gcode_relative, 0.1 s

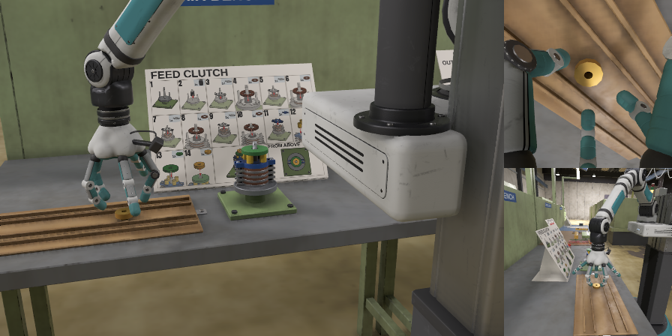R 480 483 51, -1 0 -100, 8 100 0, 69, tips 0 -42 146, 111 -36 130, 25 34 146, -25 34 146, -113 -36 129. Base. Camera -495 430 406, 93 -20 -30, -22 -98 -1

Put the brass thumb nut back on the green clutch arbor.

G91 G1 X-1.0 Y-1.3 Z-8.3 A-0.1 B0.1 C4.4 S68.0
M100 (middle) 0.4 -0.9 0.1
